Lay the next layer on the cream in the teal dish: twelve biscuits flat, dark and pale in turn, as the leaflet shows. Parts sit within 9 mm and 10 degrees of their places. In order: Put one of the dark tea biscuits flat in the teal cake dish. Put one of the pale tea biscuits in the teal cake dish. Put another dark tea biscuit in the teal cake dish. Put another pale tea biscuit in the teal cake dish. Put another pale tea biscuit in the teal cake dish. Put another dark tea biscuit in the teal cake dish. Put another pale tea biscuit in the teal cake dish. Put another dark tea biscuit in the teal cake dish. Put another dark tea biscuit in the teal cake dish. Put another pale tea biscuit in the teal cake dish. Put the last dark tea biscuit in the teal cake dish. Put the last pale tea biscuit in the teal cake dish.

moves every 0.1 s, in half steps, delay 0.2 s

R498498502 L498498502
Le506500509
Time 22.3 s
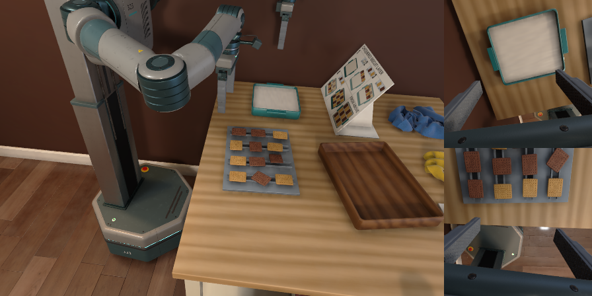C539 R511629470500600500476500403128e472573396 L577618580500600500476500403128e509512546

Le506488523
Le504478536
hold
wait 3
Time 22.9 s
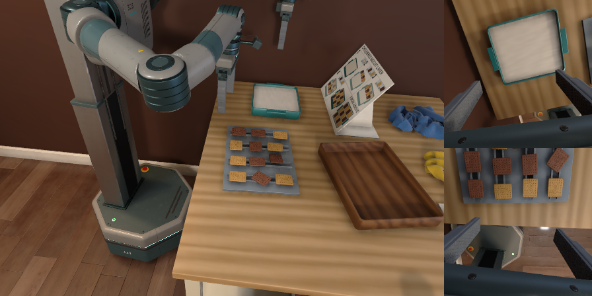C539 R511630470500600500476500403128e472573396 L577618580500600500476500403128e509509550

hold
B500499498
B501497492
B502493482
B504489471
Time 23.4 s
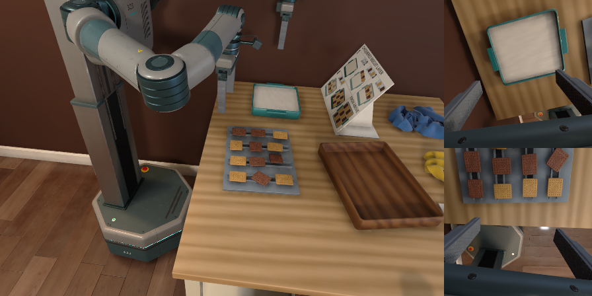C539 R511629469500600500475500403128e472573395 L578618579500600500475500403128e509508550

L497498495 B505485460
B506481449
B506477440
B507474433
B507472428
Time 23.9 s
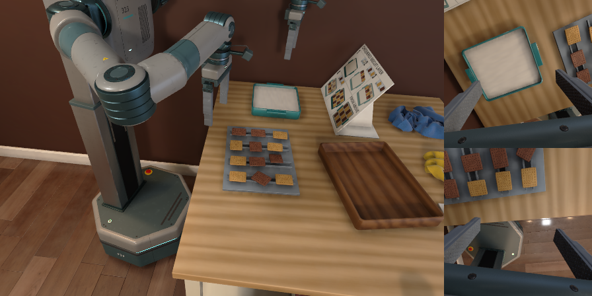C539 R501630448500600500462500407128e455573382 L582619548500600500462500407128e510508531

B508470423
B508469419
B508468417
B508468417
B508469418
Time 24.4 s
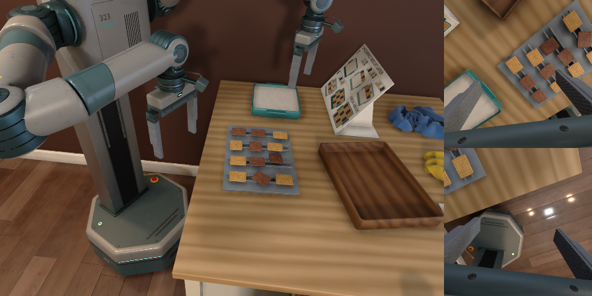C539 R471630408500600500439500421128e410573358 L576619482500600500439500421128e503508487

B507470421
B507472427
B507474433
B507478440
B505481449
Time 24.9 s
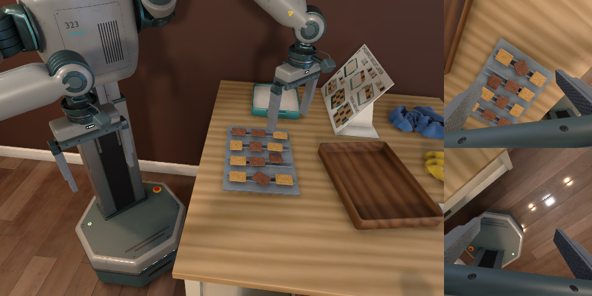C539 R429630378500600500419500441128e357573347 L551618420500600501419500441128e482508444

B504485459
B504488470
B503493481
B501497492
hold
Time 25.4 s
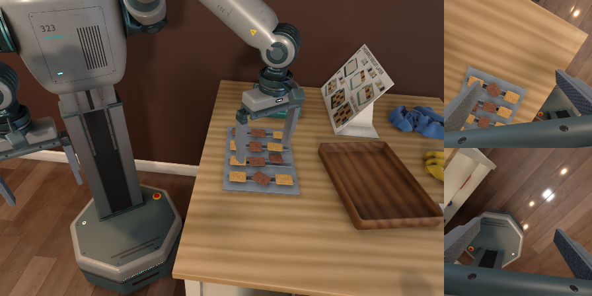C539 R404629367500600500411500455128e324573347 L531618389500600500411500455128e465508422

hold
hold
hold
hold
L500500504
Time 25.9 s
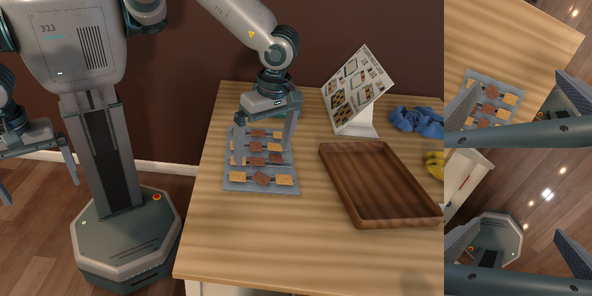C539 R403629367500600500411500455128e321573348 L530619388500600500411500455128e463508420

L503510511501498503500
L505526524501494505500e512526484
L505548538502490508500e517542475
L506570552504484509500e519560465
L508590568504480512500e525578459
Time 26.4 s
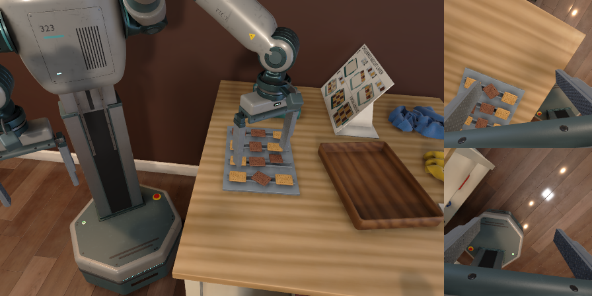C539 R403629367500600500411500455128e321573348 L530621390498600501411499454128e464509420

R501498503 L512602582504476512500e529594455
L516610594503472511500e530608453
L524612600502470508500e530618453
L528608605502470504500e528624456
L532602606501472498500e526630460
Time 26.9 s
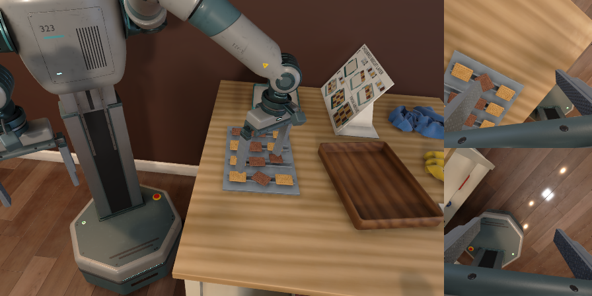C539 R403630367500600500411500455128e321573348 L532639403490599502419494441128e468522413

L538592604500474493500e522628467
L541578599500476488500e516624473
L542564590499480486500e511616478
L540550577499484486500e509602485
L535536565499488486500e506584490
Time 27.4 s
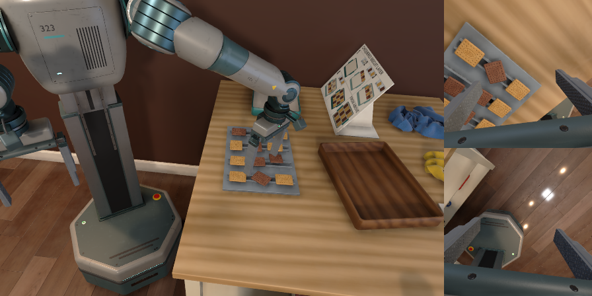C539 R403629367500600500411500455128e321573348 L539657423491600501431495427128e473545406

L529524550498492487500e506568494
L519514535
hold
hold
hold
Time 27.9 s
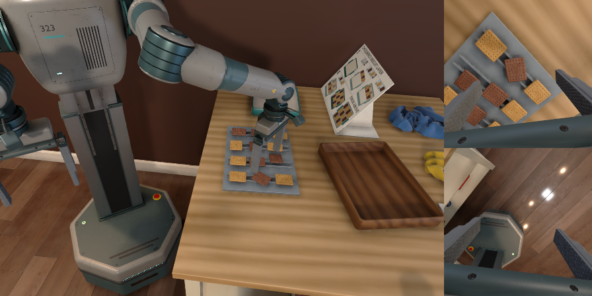C539 R403629367500600500411500455128e321573348 L545664433499600500436499423128e474561404

hold
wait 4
L498516503500500500460
L497534505500500500460
L496560507500500500460
L498576508500500500476
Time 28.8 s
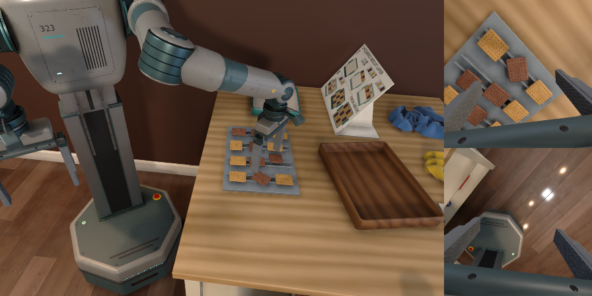C539 R403629367500600500411500455128e321573348 L545664434500600500436500423114e474562404

L498586508
L497590510
L496578507
L497562505
L498542503
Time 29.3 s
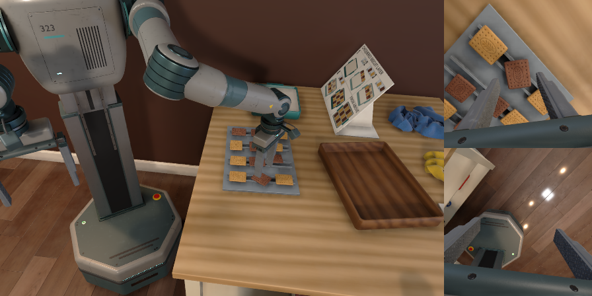C539 R403629367500600500411500455128e321573348 L545678435499600500436500423063e476572404

L498526503501502498500
hold
hold
hold
hold
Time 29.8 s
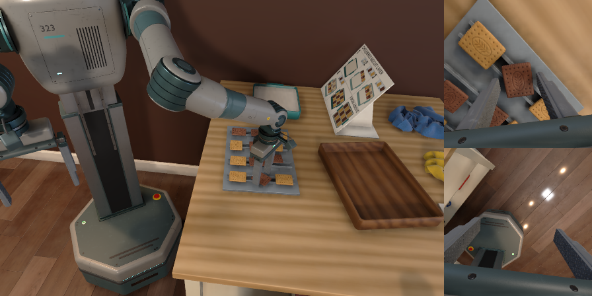C539 R403629367500600500411500455128e321573348 L544687435500600501436500423063e477578404

L501500503500500500481
hold
hold
hold
L499496502
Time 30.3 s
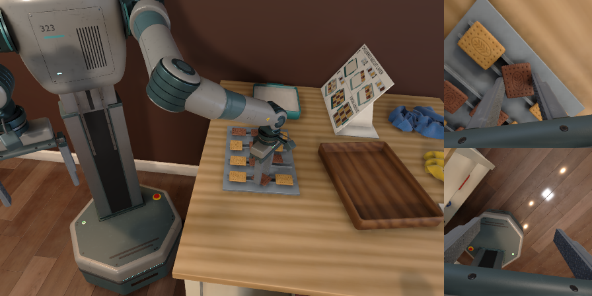C539 R403629367500600500411500455128e321573348 L544687435500600501436501423047e477579404

L499484502500498500496
L500468504
L504444516498496499500
L512428535498494499500
L523424570500490500500
L534436602499486502500e571462521
L544456629499484502500e595476536
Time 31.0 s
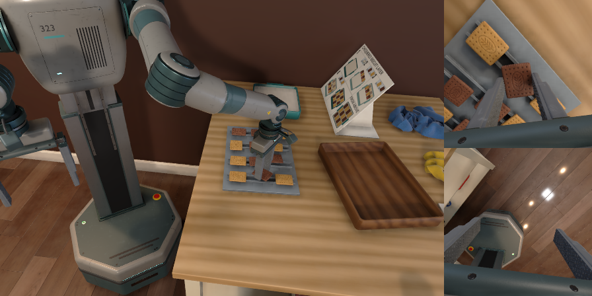C539 R403629367500600500411500455128e321573348 L545681437501600500437501422047e477574404

L549474641499484502500e611494548
L552488647500486500500e614504554
L551494652502486501500
L551496652503486499500
L551498652501484498500
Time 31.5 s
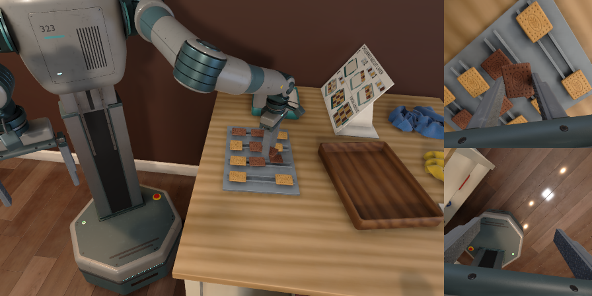C539 R403629367500600500411500455128e321573348 L553672459500600500445500417047e494570411

L550498651501484498500
L550498651500484500500
L550498651500484500500
L551498652500484500500
L551498652501484498500
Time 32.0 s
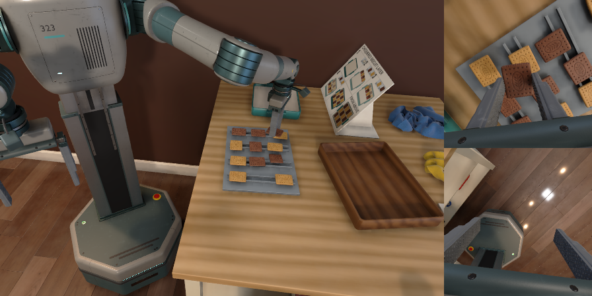C539 R403629367500600500411500455128e321573348 L563672488500600500453500412047e516573425

L550498651501486498500
L550498651501486498500
L551496649501486498500
L551496649499484497500
L550496651499484497500
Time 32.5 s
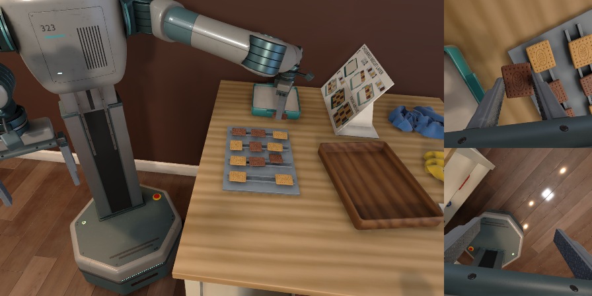C539 R404629367500600500411500455128e321573348 L573672517500600500462500407047e535577447

L550496651501484498500
L550496651501484498500
L550498651501486498500
L548498650501486498500
L548498650501486498500
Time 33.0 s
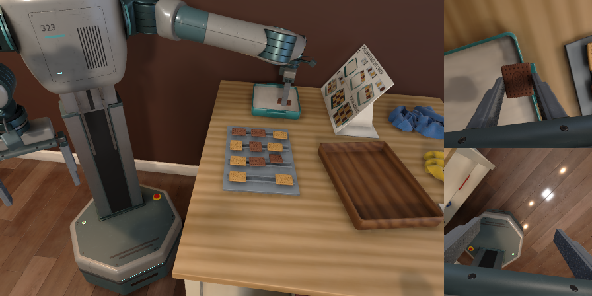C539 R404629367500600500411500455128e321573348 L584672545500600500472500404047e548580473

L549496648499484497500
L546498637499486497500
L540500620499488497500
L531502593501490498500
L523504567
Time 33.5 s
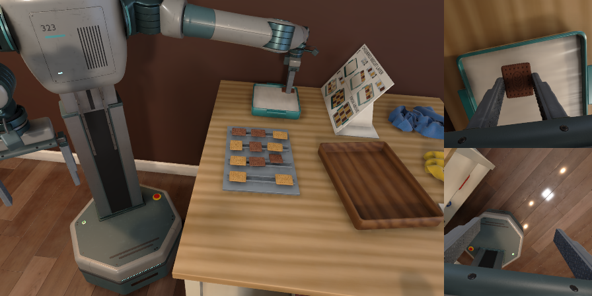C539 R404629367500600500411500455128e321573348 L594673574499600500482499402047e553583504

L514502539
L505500519501498498500
hold
L498498503
hold
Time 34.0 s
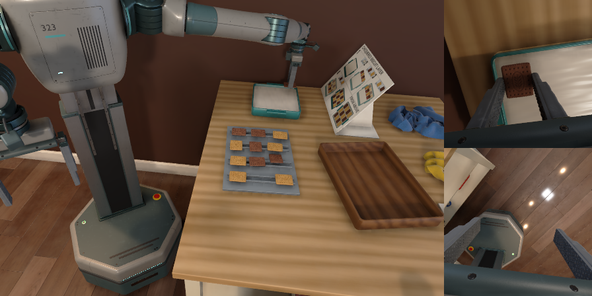C539 R404629367500600500411500455128e321574348 L599674587500600500486500401047e552584520

hold
hold
hold
L496496500
hold
hold
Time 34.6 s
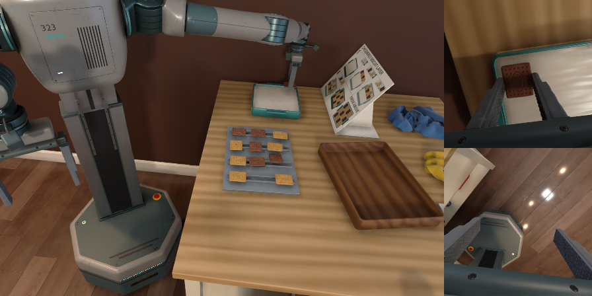C539 R404629367500600500411500455128e321573348 L599674587500600500487500401047e552584520

hold
L497508501
L497520501
L499534502
L498540503
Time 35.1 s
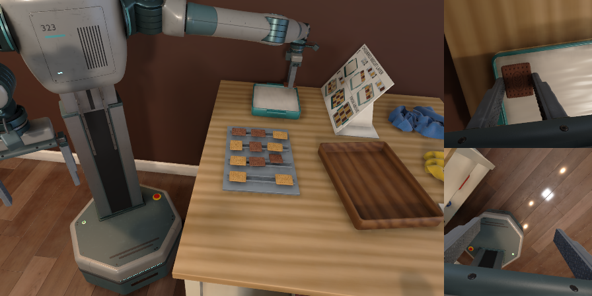C539 R404629367500600500411500455128e321573348 L598674587500600500486500401047e552584520

L498540503
L498534503
L498524503
L499516502
hold
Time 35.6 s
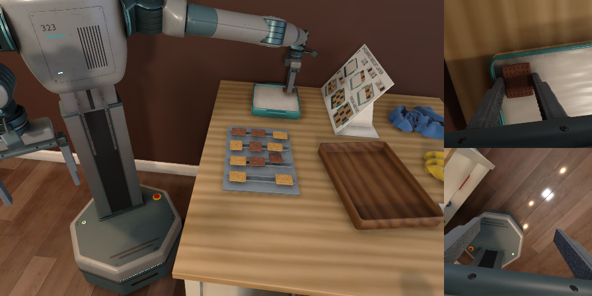C539 R404629367500600500411500455128e321573348 L598682587500600500487500401047e551587522

hold
hold
L497498501498502499500
hold
hold
hold
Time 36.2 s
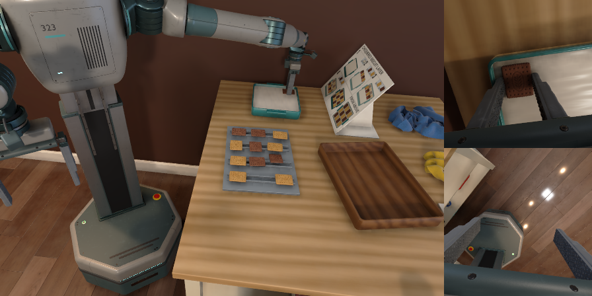C539 R404629367500600500411500455128e321573348 L599684587500600500486500401047e551588523

L498498499500500500510
L498498499500500500504
L498496499
L497484501
L497470498
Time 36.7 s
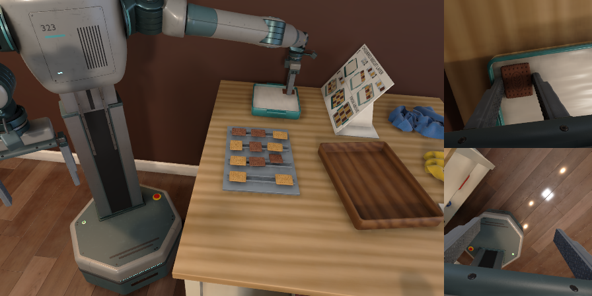C539 R404629367500600500411500455128e321573348 L599684587500600500486500401051e551588524

L491452483
L484440460
L475442425e512480393
L467452396
L461468374
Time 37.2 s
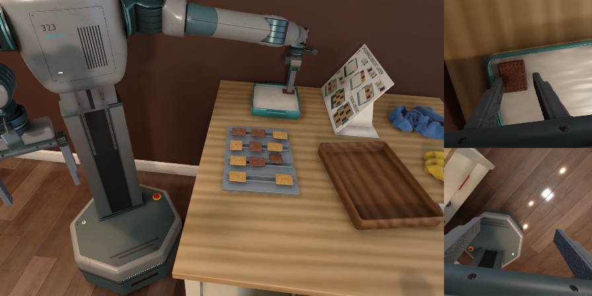C539 R404629367500600500411500455128e321573348 L598677584500600499486499401051e552585519

L460480364
L458490360
L456494359
L453496360
L454496358
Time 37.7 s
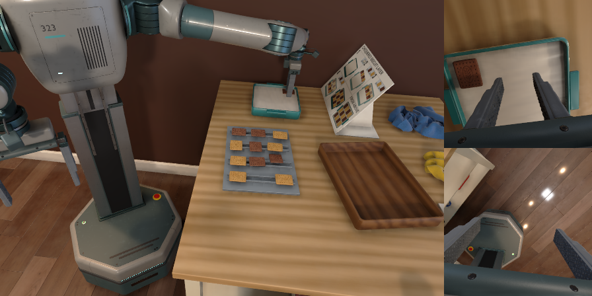C539 R404629367500600500411500455128e321573348 L591672560501600500486500401051e552581492

L454498358
L456498359
L456498359502502501500
L456498359
L454502358
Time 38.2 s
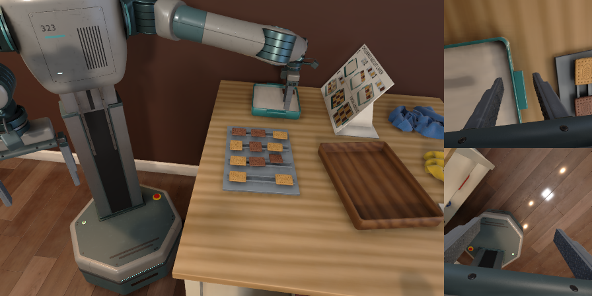C539 R404629367500600500411500455128e321573348 L583672533501600500486500401051e545578465

L455508364
L460518376
L465528395499500502500
L474536426
L483538455
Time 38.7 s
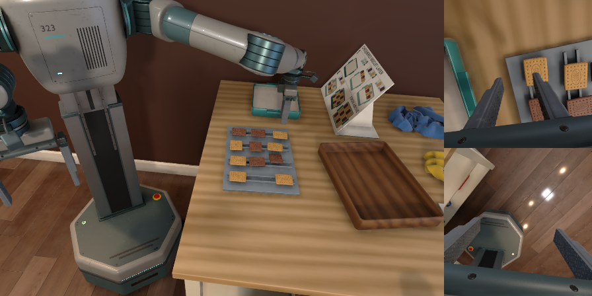C539 R403629367500600500411500455128e322573348 L575674506501600501485501401051e532575442

L492526479
hold
hold
L497500501
hold
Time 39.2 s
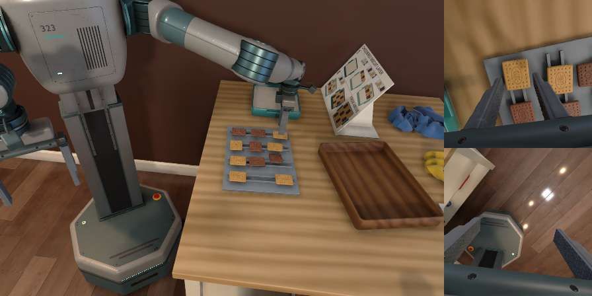C539 R404629367500600500411500455128e322573348 L572680499500600500485500401051e527578436

hold
L498512503500500500513
L500526504
L500536504
L500536504
L500530504498500499500
L500520504
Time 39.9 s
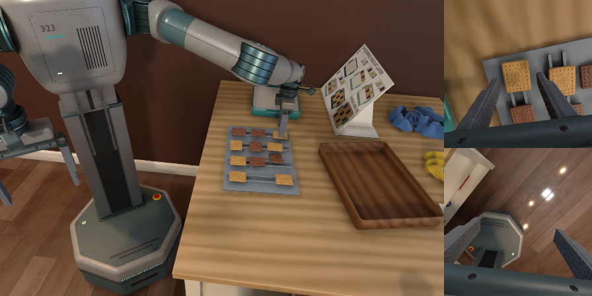C539 R403629367500600500411500455128e321573348 L572683499500600500485500401064e527580437

hold
L498504503
hold
hold
hold
